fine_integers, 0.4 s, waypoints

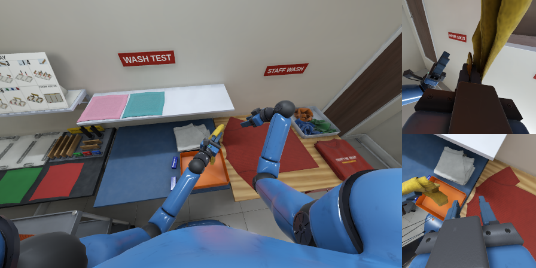R 593 -315 1210, 48 35 -80, 63 -78 4, 46. L 547 -154 1179, 78 -62 3, 61 78 15, 7. Base. Head -6 52. Camera 105 -8 1761, 61 -6 -79, -11 -99 0
59301,-31490,120986,-26567,-9616,-8990,4650,54686,-15423,117856,6192,14256,-4091,715,0,0,0,-1058,9064

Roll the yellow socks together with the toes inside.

58010,-34168,116586,-25529,-10412,-8829,4650,54614,-14209,119856,6001,14117,-3967,0,18,1,-1,-1047,9077
